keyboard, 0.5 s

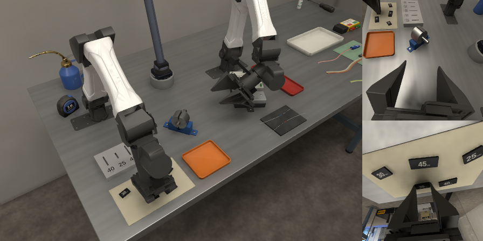R -79 714 428, 19 94 -29, 84 0 55, 34. L 132 626 763, -74 62 -26, -29 6 96, 75. Camera 731, 1 70 71, 100 -1 0

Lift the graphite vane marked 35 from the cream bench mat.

R> s1 x3 L> w1 k1 x25
